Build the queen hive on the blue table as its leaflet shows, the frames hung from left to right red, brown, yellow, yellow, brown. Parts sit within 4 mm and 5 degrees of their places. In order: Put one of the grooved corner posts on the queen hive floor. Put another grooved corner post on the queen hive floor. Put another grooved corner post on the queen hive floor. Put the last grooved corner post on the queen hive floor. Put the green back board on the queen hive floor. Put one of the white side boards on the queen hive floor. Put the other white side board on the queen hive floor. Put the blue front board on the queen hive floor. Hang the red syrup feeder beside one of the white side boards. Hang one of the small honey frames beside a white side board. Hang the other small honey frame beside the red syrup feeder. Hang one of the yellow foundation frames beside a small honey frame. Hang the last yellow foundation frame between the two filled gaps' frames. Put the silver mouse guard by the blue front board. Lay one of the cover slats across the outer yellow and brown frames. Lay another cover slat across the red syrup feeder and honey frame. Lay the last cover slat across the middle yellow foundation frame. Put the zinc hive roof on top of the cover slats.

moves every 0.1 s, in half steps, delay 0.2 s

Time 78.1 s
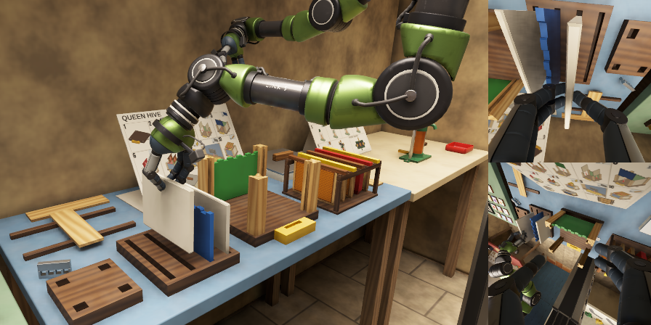C517 R493523550503582443550548572075t500454646i512546647m488546647e565475536 L464566433480594528426504433005t500511645i512489646m488490647e565515389

L547386559
L563404576502500500500
L576424590504500500500
L585440596506500501500
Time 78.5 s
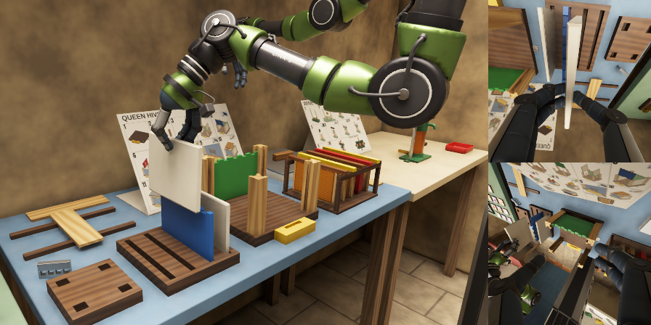C517 R493523550503582443550548572075t500454646i512546647m488546647e565475536 L469546441479594526426502433005t500511645i512489646m488490647e564515392

L589454599508502501500
L591466601510502501500
L587482597510502501500
L580496588510502501500
